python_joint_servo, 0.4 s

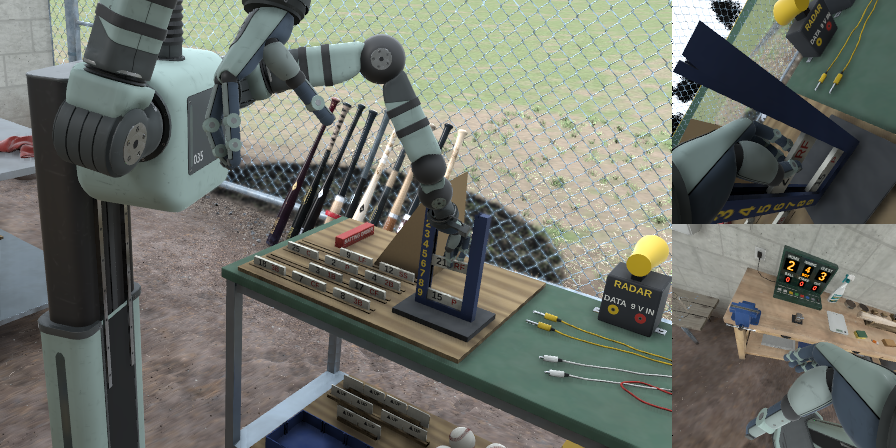R joints 170 -14 -36 99 15 -68 101, 397 -424 601, 48 -6 -88, -70 -63 -34, 81, tips 13 -10 103, 18 89 104, 3 90 105, -11 90 102. L joints 109 14 5 87 36 3 40, 532 386 146, -6 0 -100, -50 -87 3, 2, tips 14 -30 104, 22 -46 105, 2 -44 104, -11 -43 102. Torso joints 821. Base. Camera 599 -1021 766, -21 90 -37, 96 26 7
right.servo_j([2.969, -0.239, -0.624, 1.727, 0.259, -1.184, 1.763])
right.gripper.move(0.081)
right.move_thumb(0.013, -0.010, 0.103)
right.move_index(0.018, 0.089, 0.104)
right.move_middle(0.003, 0.090, 0.105)
right.move_ring(-0.011, 0.090, 0.102)
left.servo_j([1.902, 0.236, 0.085, 1.513, 0.620, 0.052, 0.699])
left.gripper.move(0.002)
left.move_thumb(0.014, -0.030, 0.104)
left.move_index(0.022, -0.046, 0.105)
left.move_middle(0.002, -0.044, 0.104)
left.move_ring(-0.011, -0.043, 0.102)
torso.move(0.821)
base.move(0.000, 0.000, 0.000)

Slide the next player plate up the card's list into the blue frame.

left.servo_j([1.702, 0.218, 0.097, 1.347, 0.588, 0.077, 0.719])
left.gripper.move(0.000)
left.move_thumb(0.014, -0.057, 0.091)
left.move_index(0.016, -0.032, 0.099)
left.move_middle(0.004, -0.035, 0.100)
left.move_ring(-0.010, -0.040, 0.101)
